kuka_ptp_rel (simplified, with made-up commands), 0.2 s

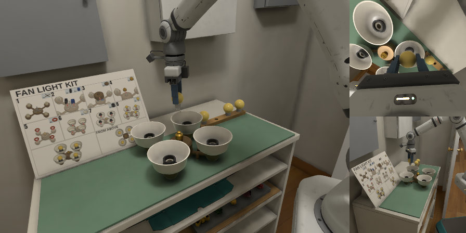R joints 21 27 94 0 59 142, 576 -200 177, 0 0 -100, 29 -96 0, 43. Torso joints 491. Base. Camera 216 378 429, 49 -76 -43, -85 -52 -7

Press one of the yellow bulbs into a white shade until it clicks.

PTP_REL {A1 -5.22, A2 0.46, A3 -1.46, A4 0.08, A5 0.78, A6 5.60}
GRIP(33.1)
